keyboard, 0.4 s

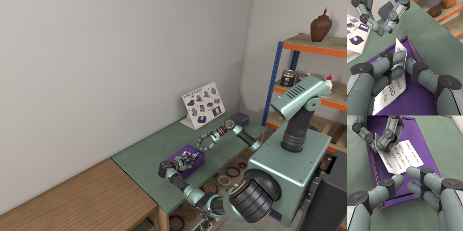R 137 876 1062, -79 59 -17, -46 -38 80, 2, tips 0 -10 145, 12 9 146, -12 10 146. L 81 910 990, 68 30 67, 45 55 -71, 0, tips 0 7 145, 12 -6 147, -12 -8 146. Base. Camera 1008, -2 51 86, 100 4 0

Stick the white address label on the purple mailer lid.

R> a24 f13 w17 k31 e10 l10 z2
